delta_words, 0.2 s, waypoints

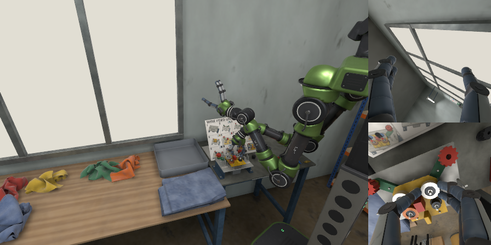R 354 812 1105, 3 100 0, 100 -3 1, 30, tips 0 -24 145, 12 23 146, -12 23 146. L 146 353 1066, -58 -62 53, -46 79 41, 126, tips 0 75 145, 12 -74 147, -12 -74 147. Base. Camera 924, 0 45 89, 100 1 0

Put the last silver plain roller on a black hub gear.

R right 12 up 21 away 1 tipaway 0 open 4t500498500i500502500m500502500 L right 1 tipaway 0i500500500m500500500 B500500500
